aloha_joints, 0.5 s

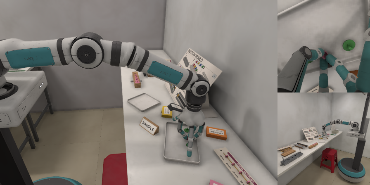R joints 5 76 39 0 65 -1, 795 -67 823, 0 0 -100, 100 -7 0, 8, tips 0 -12 147, 110 -36 132, 7 10 146, -7 9 147, -111 -36 131. Torso joints 700. Base. Camera 486 -620 1366, 13 87 -48, 99 -15 0
[0.093, 1.334, 0.672, 0.003, 1.133, -0.021, 0.05, 0.000, -0.012, 0.147, 0.110, -0.036, 0.132, 0.007, 0.010, 0.146, -0.007, 0.009, 0.147, -0.111, -0.036, 0.131, 0.700, 0.000, 0.000, 0.000]

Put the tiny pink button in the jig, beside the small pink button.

[0.093, 1.252, 0.755, 0.003, 1.131, -0.021, 0.03, 0.000, -0.011, 0.146, 0.110, -0.036, 0.132, 0.006, 0.009, 0.146, -0.006, 0.008, 0.146, -0.111, -0.036, 0.131, 0.700, 0.000, 0.000, 0.000]
